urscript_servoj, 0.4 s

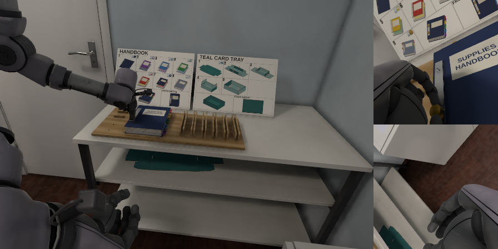R joints -39 19 122 49 -51 95, 273 -207 183, 37 90 -23, 26 -34 -91, 16, tips 15 31 124, 22 62 125, 5 62 125, -12 63 122, -31 63 109. L joints -14 0 83 -38 -74 104, 285 377 54, -1 0 -100, 3 -100 0, 4, tips 15 -32 108, 22 -59 109, 5 -44 64, -12 -41 57, -27 -39 52. Torso joints 674. Base. Camera 297 -485 491, 23 85 -48, 97 -23 5
servoj([-0.6833, 0.3372, 2.1331, 0.8505, -0.8833, 1.6662]) # right
rq_move(213) # right
set_thumb([0.015, 0.031, 0.124]) # right
set_index([0.022, 0.062, 0.125]) # right
set_middle([0.005, 0.062, 0.125]) # right
set_ring([-0.012, 0.063, 0.122]) # right
set_little([-0.031, 0.063, 0.109]) # right
servoj([-0.2524, 0.0015, 1.4463, -0.6701, -1.2926, 1.8220]) # left
rq_move(243) # left
set_thumb([0.015, -0.032, 0.108]) # left
set_index([0.022, -0.059, 0.109]) # left
set_middle([0.005, -0.044, 0.064]) # left
set_ring([-0.012, -0.041, 0.057]) # left
set_little([-0.027, -0.039, 0.052]) # left
set_torso([0.674])
set_base([0.000, 0.000, 0.0000])

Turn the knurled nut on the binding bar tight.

servoj([-0.6833, 0.3369, 2.1334, 0.8495, -0.8830, 1.6671]) # right
rq_move(212) # right
set_thumb([0.016, 0.031, 0.124]) # right
set_index([0.022, 0.063, 0.125]) # right
set_middle([0.005, 0.062, 0.126]) # right
servoj([-0.4524, 0.1241, 1.5727, -0.5375, -0.7255, 1.1592]) # left
rq_move(255) # left
set_thumb([0.017, -0.042, 0.103]) # left
set_index([0.021, -0.050, 0.104]) # left
set_middle([0.005, -0.045, 0.063]) # left
set_ring([-0.012, -0.042, 0.056]) # left
set_little([-0.027, -0.040, 0.051]) # left
